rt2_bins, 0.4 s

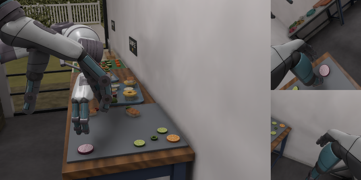R 582 -329 312, 1 0 -100, 100 0 1, 119, tips 21 -14 152, 30 130 154, 6 130 155. L 566 -3 110, -1 0 -100, 4 100 0, 67, tips 21 -14 153, 34 -101 155, 9 -102 154. Camera 679 -806 496, 7 94 -33, 100 -9 -3

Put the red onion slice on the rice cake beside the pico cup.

0 128 128 128 128 128 128 0 128 128 128 128 128 128 128 128 128 125 121 105 128 128 94 112 128 128 128 128 128 128 128 128 128
